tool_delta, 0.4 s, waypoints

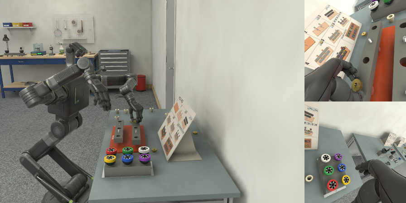R -257 385 1346, 0 100 0, 72 0 -70, 96, tips 15 -12 123, 21 106 124, 4 106 125, -13 107 122, -28 104 102. L -118 612 1765, -1 100 0, -72 0 69, 31, tips 16 -23 124, 24 -70 125, 6 -70 125, -10 -41 58, -22 -41 52. Base. Camera 706, 0 26 97, 100 1 0

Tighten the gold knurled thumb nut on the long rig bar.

R500500500500500500500 L500500500500500397499t500500500i500500500m500500500r500500506l500501506 B500500500
